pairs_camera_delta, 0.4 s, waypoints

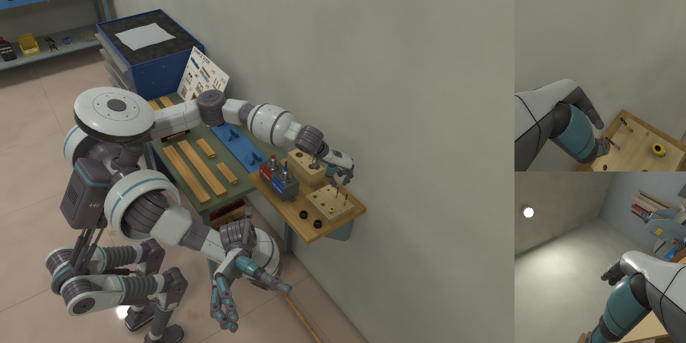R 3 272 824, 64 40 -66, -77 26 -58, 119, tips 21 -14 152, 30 130 154, 6 130 154. L 323 42 1551, 9 71 70, -99 16 -3, 9, tips 21 -37 153, 24 -78 155, 8 -55 93. Camera 1217, -1 -72 -69

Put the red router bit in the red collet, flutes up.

R: position x=+0 y=+0 z=+0 thumb thumb_x=+0 thumb_y=+0 thumb_z=+0 index index_x=+0 index_y=+0 index_z=+0 middle middle_x=+0 middle_y=+0 middle_z=+0 | L: position x=+0 y=+19 z=+19 rotation rx=-0.5 ry=+0.0 rz=+0.0 grip=+1 thumb thumb_x=+0 thumb_y=+1 thumb_z=+0 index index_x=+0 index_y=+0 index_z=+0 middle middle_x=+0 middle_y=+0 middle_z=+0
